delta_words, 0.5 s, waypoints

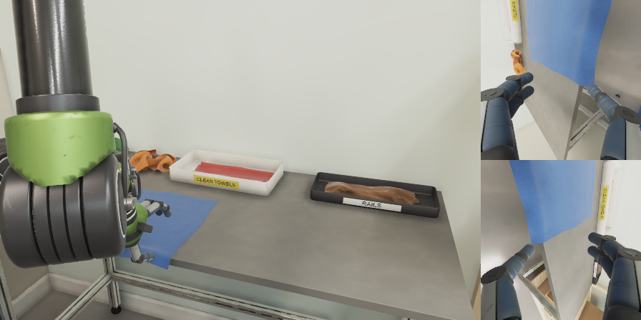R -193 488 780, 27 64 72, 22 -77 60, 83, tips 0 -50 146, 12 50 147, -12 50 147. L -418 489 862, 27 64 72, -21 77 -60, 83, tips 0 51 146, 12 -50 147, -12 -50 147. Base. Camera 566, 0 37 93, 100 0 0

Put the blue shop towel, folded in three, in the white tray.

R right 4 down 2 away 4 tipaway 0 open 1t500500500i500500500m500500500 L right 4 down 2 away 4 tipaway 0 open 1t500500500i500500500m500500500 B501500500
